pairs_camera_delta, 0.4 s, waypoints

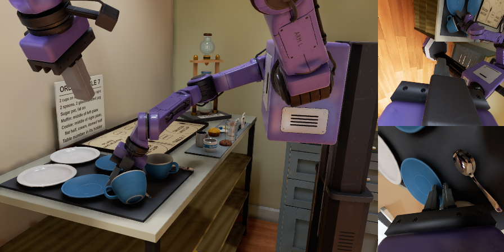R -222 173 995, -52 83 21, 85 49 16, 14. L -174 -57 558, 13 68 72, 36 -71 61, 0. Base. Camera 464, 2 -96 -26

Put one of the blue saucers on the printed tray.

R: position x=+0 y=+0 z=+0 grip=-14 | L: position x=+0 y=+0 z=+0 grip=+1
